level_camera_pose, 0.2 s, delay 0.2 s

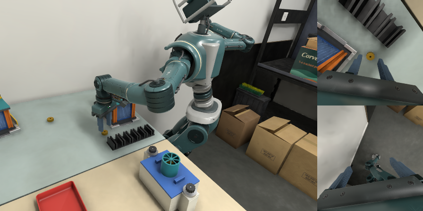R 346 396 1530, 0 100 0, 97 0 -23, 110. L -180 565 771, 0 100 0, -42 0 -91, 46. Base. Camera 613, 5 49 87, 99 -11 0
R586599632500600500597500477110 L455641443500600500458500409046 B500500500

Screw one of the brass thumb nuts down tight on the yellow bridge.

L455649443
